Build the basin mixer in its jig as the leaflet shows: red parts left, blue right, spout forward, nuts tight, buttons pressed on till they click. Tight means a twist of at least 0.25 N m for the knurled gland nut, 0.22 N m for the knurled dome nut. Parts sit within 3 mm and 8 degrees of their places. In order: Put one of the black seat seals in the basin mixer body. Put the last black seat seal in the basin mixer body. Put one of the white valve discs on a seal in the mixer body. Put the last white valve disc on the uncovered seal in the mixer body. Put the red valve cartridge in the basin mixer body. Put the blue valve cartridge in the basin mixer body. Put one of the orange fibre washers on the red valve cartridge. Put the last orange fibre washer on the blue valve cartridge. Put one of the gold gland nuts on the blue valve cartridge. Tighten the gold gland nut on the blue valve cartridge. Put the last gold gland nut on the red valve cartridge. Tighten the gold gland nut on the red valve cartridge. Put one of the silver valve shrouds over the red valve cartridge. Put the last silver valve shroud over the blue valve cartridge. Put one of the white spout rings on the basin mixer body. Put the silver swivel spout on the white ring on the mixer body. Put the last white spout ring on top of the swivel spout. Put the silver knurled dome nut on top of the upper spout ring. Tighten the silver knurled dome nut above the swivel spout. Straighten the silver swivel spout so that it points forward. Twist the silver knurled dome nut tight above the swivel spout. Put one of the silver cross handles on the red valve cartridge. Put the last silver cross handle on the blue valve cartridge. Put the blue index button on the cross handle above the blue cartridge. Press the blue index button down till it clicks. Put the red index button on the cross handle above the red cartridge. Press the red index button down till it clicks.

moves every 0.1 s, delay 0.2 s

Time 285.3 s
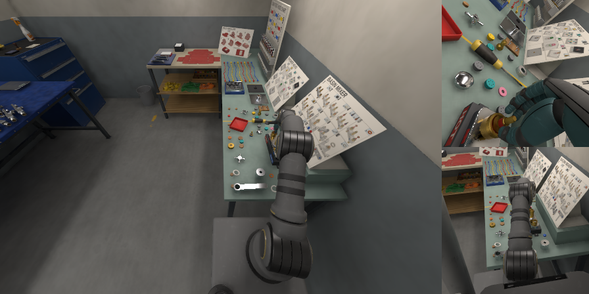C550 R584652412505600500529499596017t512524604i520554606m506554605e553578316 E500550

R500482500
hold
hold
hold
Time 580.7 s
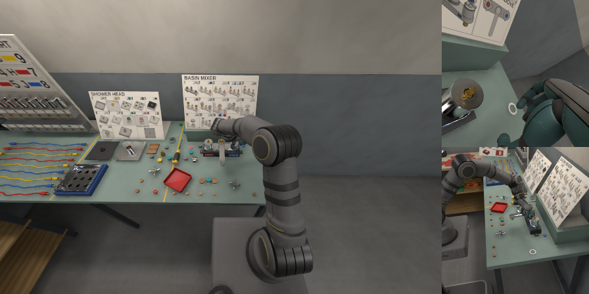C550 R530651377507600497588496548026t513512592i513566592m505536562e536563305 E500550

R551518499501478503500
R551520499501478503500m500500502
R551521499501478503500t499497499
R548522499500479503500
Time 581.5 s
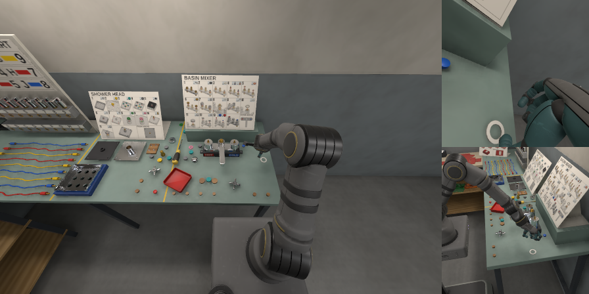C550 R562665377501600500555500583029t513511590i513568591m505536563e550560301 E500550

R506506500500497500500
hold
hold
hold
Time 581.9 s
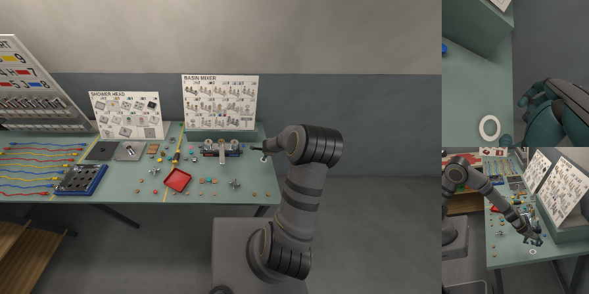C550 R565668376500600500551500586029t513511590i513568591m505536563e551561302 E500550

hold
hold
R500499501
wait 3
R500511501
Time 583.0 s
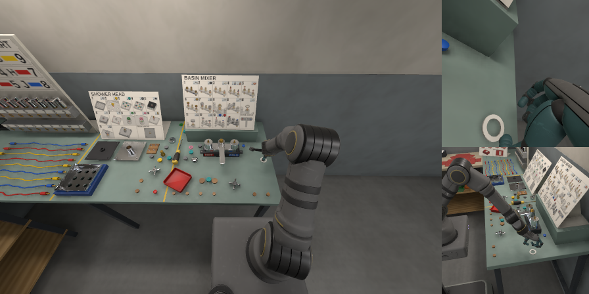C550 R565673377500600500551500586029t513511590i513568591m505536563e552564305 E500550

R500522501
R500512500
hold
hold
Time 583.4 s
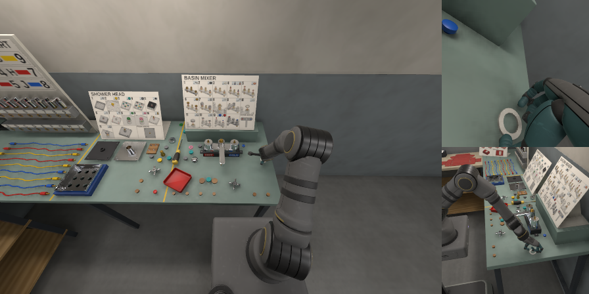C550 R565682377500600500551500586029t513511590i513568591m505536563e555570310 E500550

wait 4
Ri499500500
hold
hold
R500501499t501505500i501495500
hold
Ri501495500
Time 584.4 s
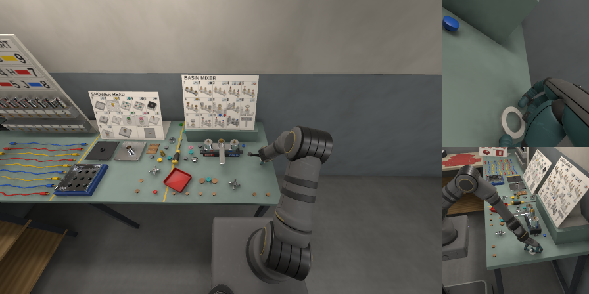C550 R565682377500600500551500586027t513512590i513567591m505536563e555570310 E500550

Rt500502500i500495500
Rt500502500i500495500
Ri500495500
Rt500499500i500499500
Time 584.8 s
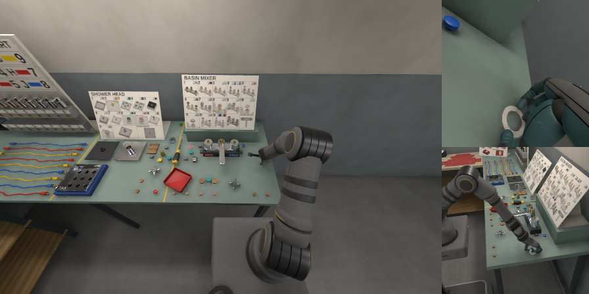C550 R565682377500600500551500586020t513516591i514561591m505536563e555570310 E500550

Rt500501499i500497499m500500498
Rt500502499i500498499m500500497
Rt501504499i501496499
R501497501m500500497
R501493501
R501488501t499503500m500500497
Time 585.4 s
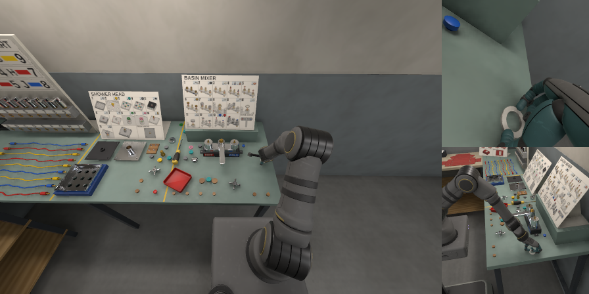C550 R565682377500600500551500586020t514516590i514561591m505536559e555570310 E500550

R500485500i500495499
R500483500
R500482500t500503499m500500498
R500487500
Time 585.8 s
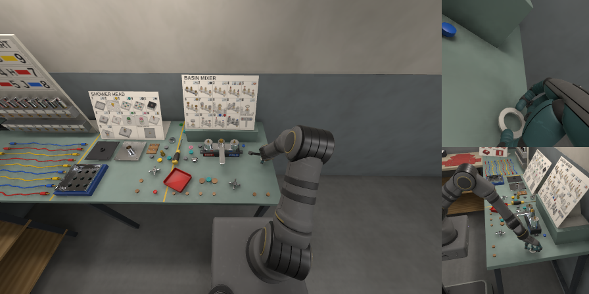C550 R565678377500600500551500586019t513517591i514560592m505536557e554567308 E500550

hold
hold
hold
hold
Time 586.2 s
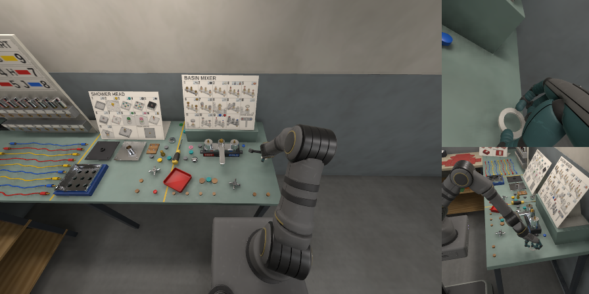C550 R565675377500600500551500586019t514516591i514560592m505537555e553565306 E500550

R495489501500499501500
R488479503501497502500
R475468506502494503500
R462463509503491505500
R451462511503488506500
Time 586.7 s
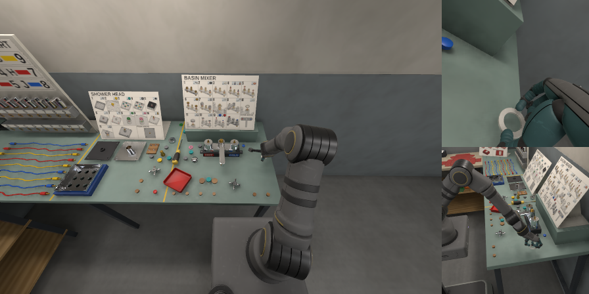C550 R563671378499600500549500587019t514517591i514560592m505537555e551562303 E500550

R445464512503487507500
R442467513503486507500
R440469514502485508500
R439472514502485508500
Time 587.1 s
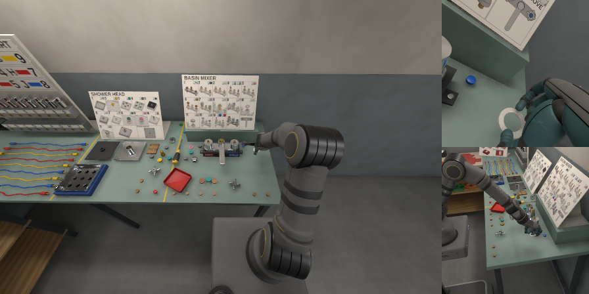C550 R547658381492600503537500593019t514516591i514560592m505537555e548558298 E500550

R438474515502485509500
R437478515502484509500
R438482515502484509500e510511514
R442488514501485508500e509515518
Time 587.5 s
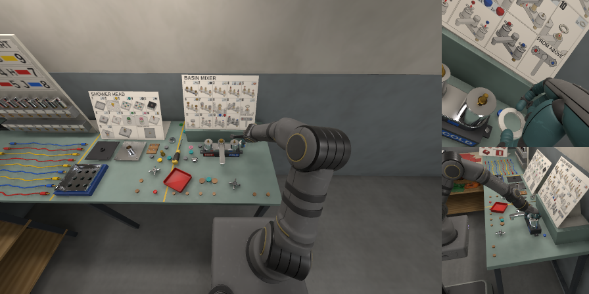C550 R526649386483598504521500598019t514516591i514560592m505537555e550558298 E500550

R448494513501487508500e506517520
R462503510500491506500e501516518
R475509506500494504500e498512514
R488509503e498507509
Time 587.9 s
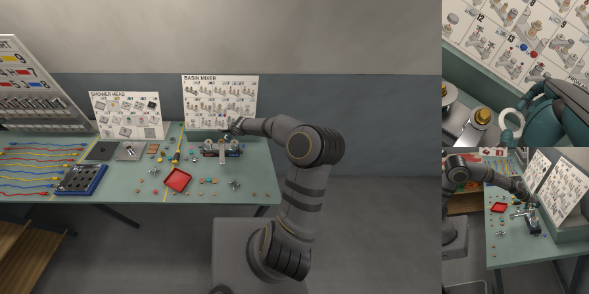C550 R506646390474597501505500600019t514516591i514560592m505537555e552563304 E500550

Re499503504
hold
hold
hold
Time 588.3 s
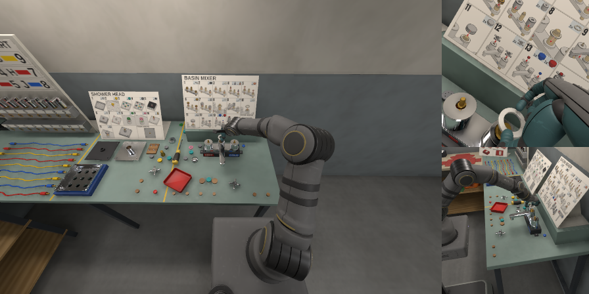C550 R502648392472596500501500600019t514516591i514560592m505537555e551565306 E500550

R501507500
R501513500
R501517500
R501515500
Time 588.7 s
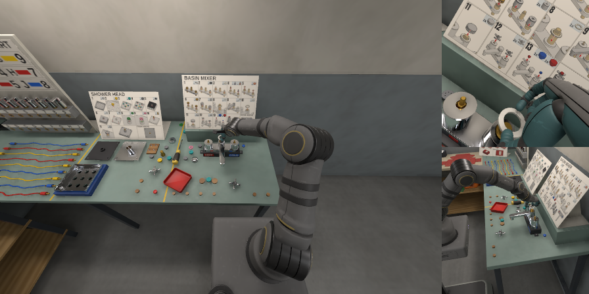C550 R502650392472596500501500600019t514516591i514560592m505537555e551565307 E500550

R501512500
R500509500
R500506500
hold
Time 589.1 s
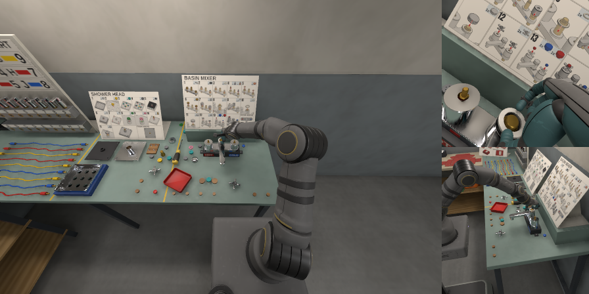C550 R502655391472596500501500600019t514516591i514560592m505537555e548566308 E500550

hold
hold
Rt500502499i501497499m500501499
Rt500501500i500499500m500501500
Rt500499500i500501500m500499500
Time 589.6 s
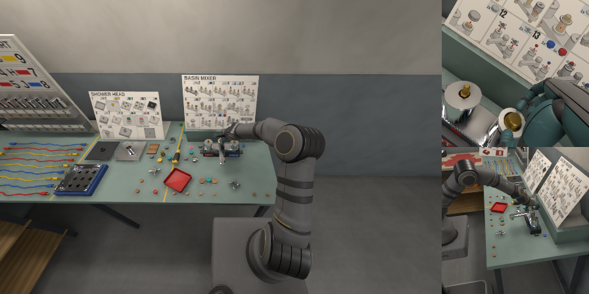C550 R502656391472596500501500600019t514517591i514560592m505537555e548567308 E500550

Rt500498500m500499501
Rt500497500i500503500
Rt499495500i499507500m500500503
Ri499506500m500500505
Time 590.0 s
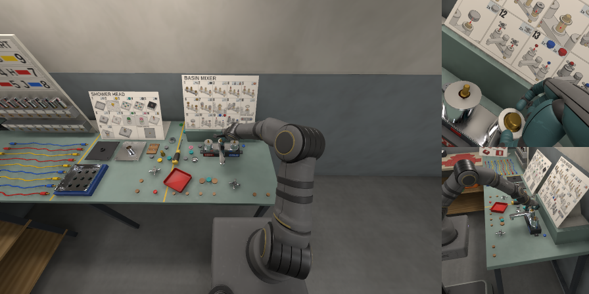C550 R502656391472596500501500600022t514515591i514562592m505536555e548567308 E500550

Rm500500505
R501499500m500500504
R501495500
R501489500t500501500
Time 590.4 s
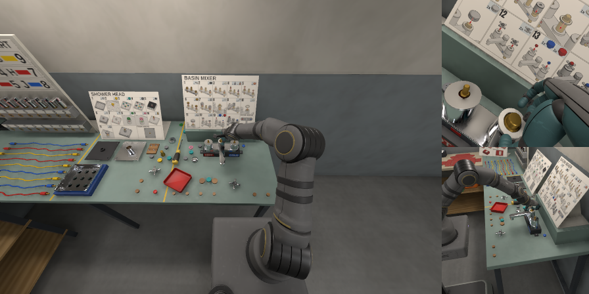C550 R502655391472596500501500600028t513511591i513567592m505536561e548567308 E500550

R501482500
R500477500m500501501
R500474500
R500474500
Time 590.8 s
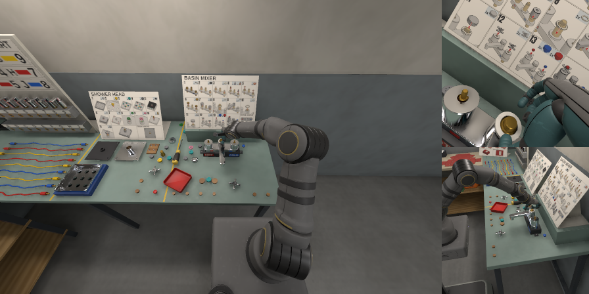C550 R502651391472596500501500600028t513511591i513567592m505536562e550565307 E500550

R501482500
R501490500
hold
hold
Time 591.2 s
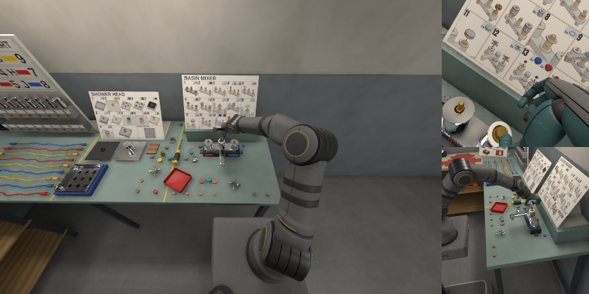C550 R502644391472596500501500600028t513512591i513567592m505537563e552564305 E500550

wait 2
Rt501499502i500502504m500500503
Rt502493509i502509511m499504519
Rt501485512i503516512m499523537
Rt500481509i504517507m500543536
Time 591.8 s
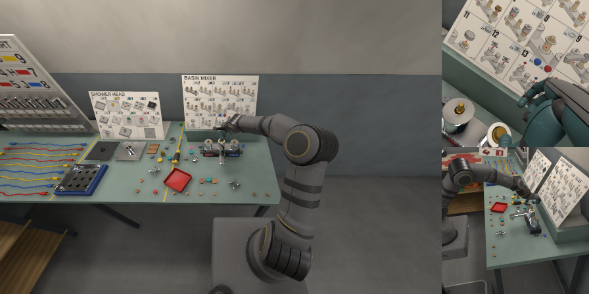C550 R502644391472596500501500600036t514507597i514574600m504538575e552564305 E500550

Rt501485504i505508503m501544522
Rt499493500i504504500m501531506
Rt499497500m501516501
Rm500507500
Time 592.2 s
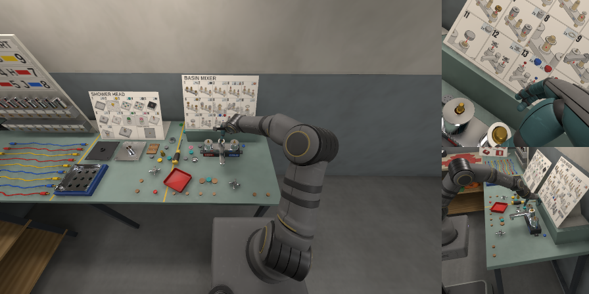C550 R502644391472596500501500600081t514490604i519588605m505583606e552564305 E500550

R500498500t499504501i501497501m500496500
R497493499500499500500t499509501i501492500m500489499
R493488497500497499500t500514501i500489500m500489500
R483488493500493497500t500513500i500491499m500489500
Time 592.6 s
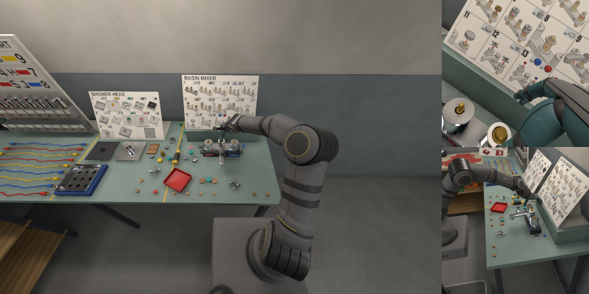C550 R501644391472596500501500600077t513494604i520583606m505583605e552564304 E500550

R472493489500489494500t500511500i500490500m500490500e495501502
R461502485501485492500t500507500i500496500m500494499e488504506
R455510482501483490500t500503500m500499500e483506509
R451518481502481490500t500504500i500499500m500498500
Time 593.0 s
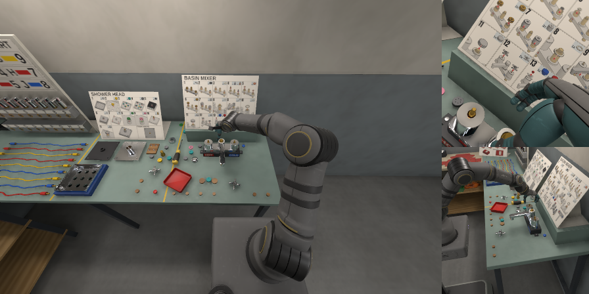C550 R492641387479598497488500599049t513509605i520571605m505571605e551564305 E500550

R450524480503481490500t501514498i500493499m500493499
R450530480503480490500t500502500i500499500m500499500
R451534480504481490500t500496500i500499500m500501500
R457537481504483491500i500502501
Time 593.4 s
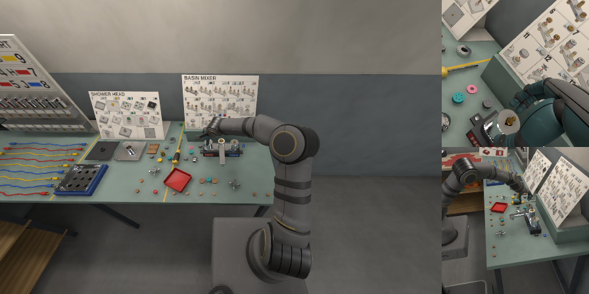C550 R478648382490599496469500595038t513517604i520567605m505567605e542567309 E500550

R464538484503486493500
R476533489502490496500
R486526494502494498500i500500499e486514508
R494516497e493508505
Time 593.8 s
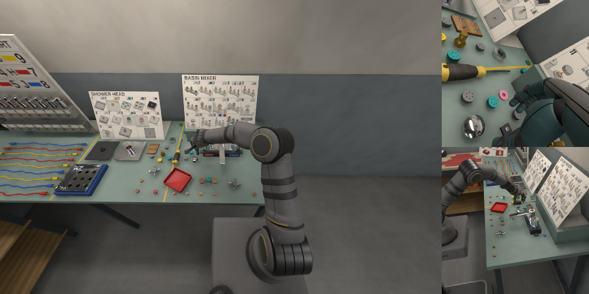C550 R465661376499600499453501588047t513510604i520570606m505569605e532572313 E500550

Re497504503
R500502500500500500500
hold
hold
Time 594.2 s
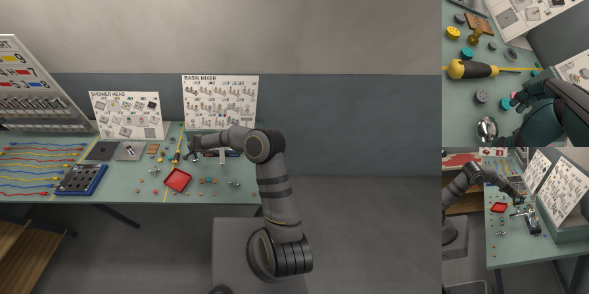C550 R463665375500600500451500587047t513510604i520569605m505569605e530574314 E500550

hold
R501510501
R500522501
R500530501
R499530501
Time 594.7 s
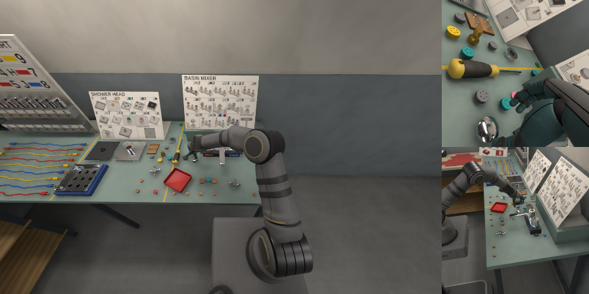C550 R463667376500600500451500587047t513510604i520569605m505569605e529576315 E500550

R500526500
R501520500
R501512500
hold
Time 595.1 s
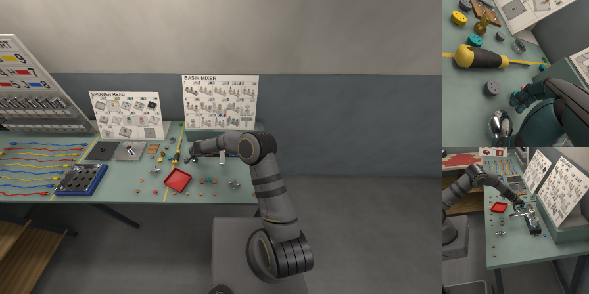C550 R463677376500600500451500587047t513510604i520569605m505569605e525580316 E500550

hold
hold
hold
Rt500505500i500495500m500495500
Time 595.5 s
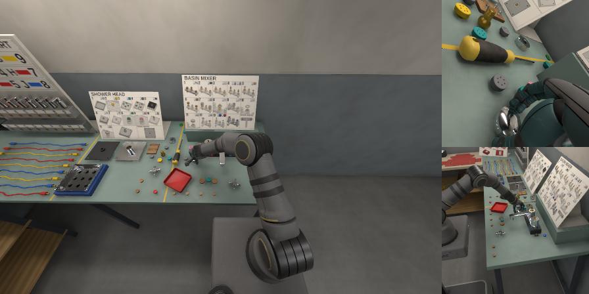C550 R463679376500600500451500587047t513510604i520569605m505569605e525581316 E500550

hold
Rt500505500i500495500
Rt500504500i500496500m500496500
Rt500504500i500496500m500496500
Rt500504500i500496500m500496500
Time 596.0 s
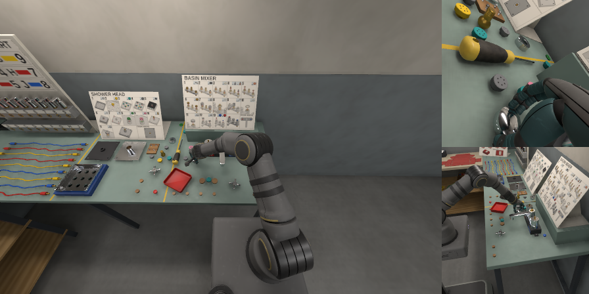C550 R463679376500600500451500587037t513515604i520564605m505564605e525581317 E500550

Rt500499500i500501500m500496500
Rt500507499i500497500m500497499
Rt501517496i499493499m500494498
Rt501521495i499491498m500493497
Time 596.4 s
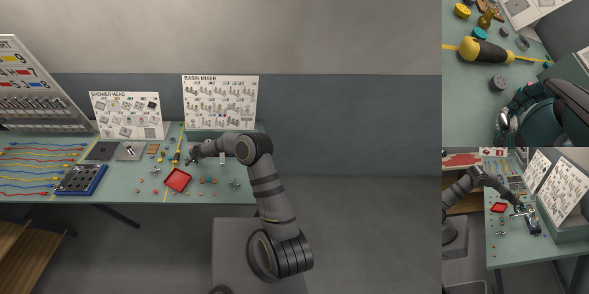C550 R463679376500600500451500587034t513515605i520562605m505561605e525581316 E500550

Rt501515497i499494499m500494498
Rt501515497i499492499m500491498
R501497500t501516497
R501493500t501516496i499491498
R501489500
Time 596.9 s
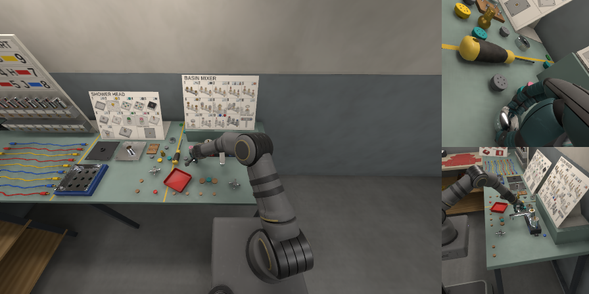C550 R463679376500600500451500587031t513518604i520561605m505561605e525581316 E500550

R501486500t501517496m500491497
R501484500t501518495
R501481500i499491498
R501483500t501519495m500491497
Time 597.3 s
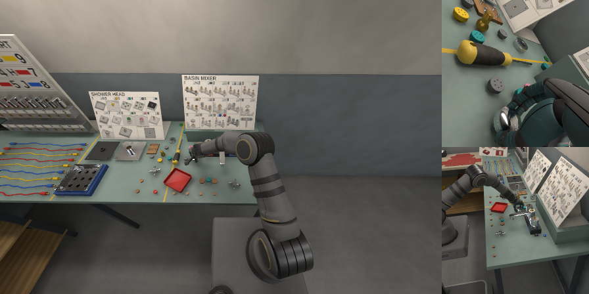C550 R463676376500600500451500587031t513518604i520561605m505561605e526579316 E500550

R501489500t501521495i499490498m500489497
Rt502522493i499489497m499489496
hold
Rt502522494
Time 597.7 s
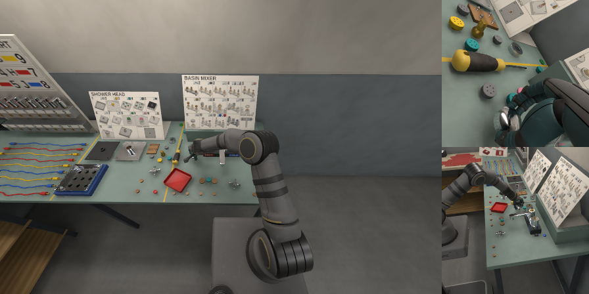C550 R463671376500600500451500587030t513518604i520561605m506561605e528577315 E500550

Ri498489498
R501497500
R503487501500498500500
R506475502500495500500
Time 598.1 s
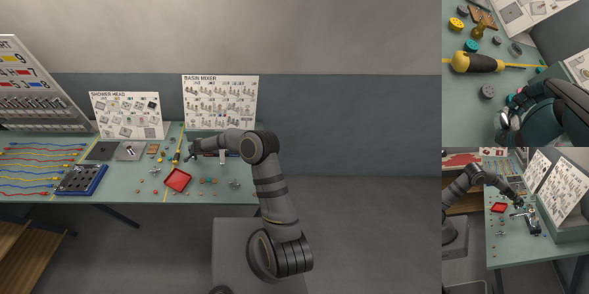C550 R463671376500600500451500587030t513518604i520561605m505561605e528577315 E500550

R512466504500490500500
R518461506500484500500
R523462509500479500500
R525465510500476500500
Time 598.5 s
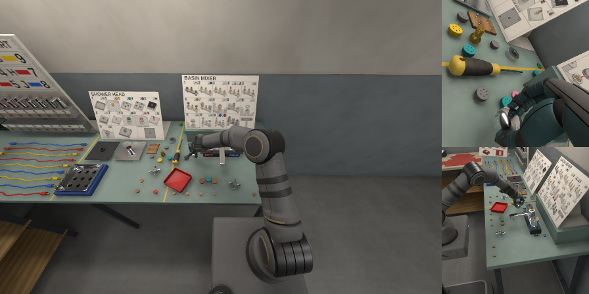C550 R465663377500600500445500583030t513518604i520561605m504561605e535574314 E500550

R527469511500475500500
R527473511500475501500
R528476511499475501500
R528479510499475501500e533534508
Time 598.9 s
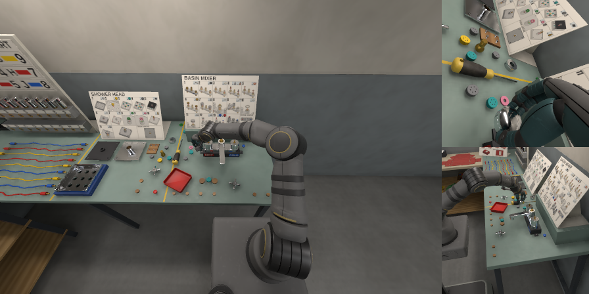C550 R473652380501600500425501566030t513518604i520561605m504561605e552579317 E500550

R527481510500475501500
R527484510500475500500
R527485510500474500500t500522493
R527487510500474500500
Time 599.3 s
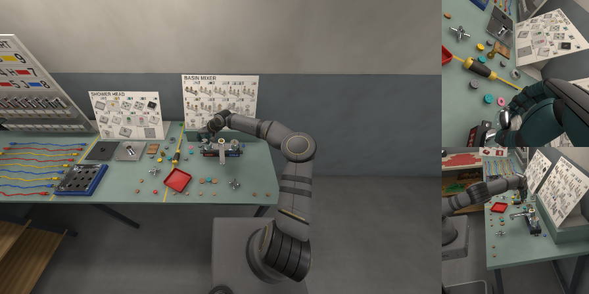C550 R482645383500600500409500542030t513518604i520561605m504561605e561589319 E500550

R526489510500475500500
R526491510500475500500
R526494510500475500500
R526496510500475500500
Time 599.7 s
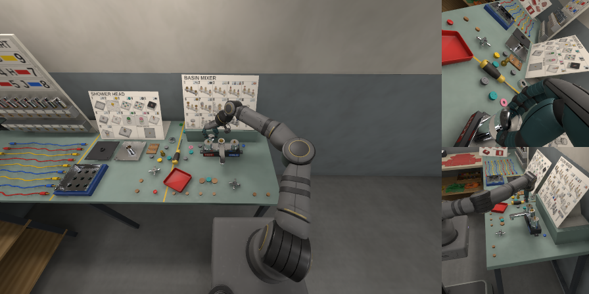C550 R490641386500600500401500514030t512518604i520561605m504561605e561595322 E500550

R525500509500477500500
R521504508500480500500
R516509506500485499500
R511512504500490499500
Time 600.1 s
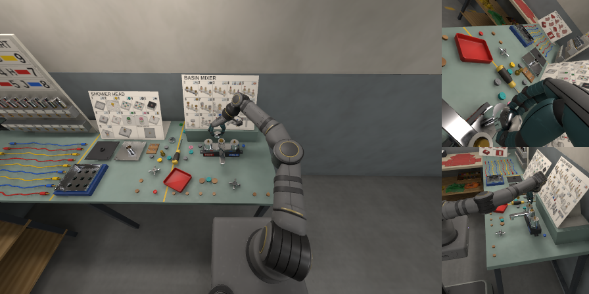C550 R499640390499600500401499486030t512518604i520561605m504561605e553600324 E500550

R506510502500494499500
hold
R501501500
hold
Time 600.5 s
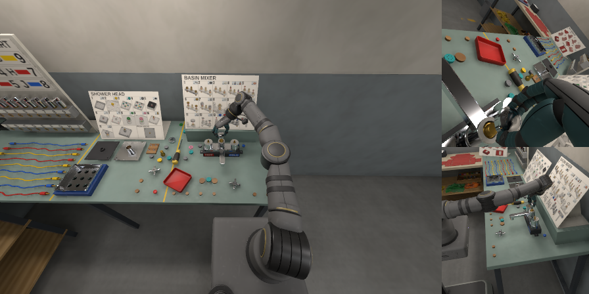C550 R502643391500600500403500475030t512518604i520561605m504561605e547603326 E500550

Rt502521494
hold
R501503499
R501509499
R501515499
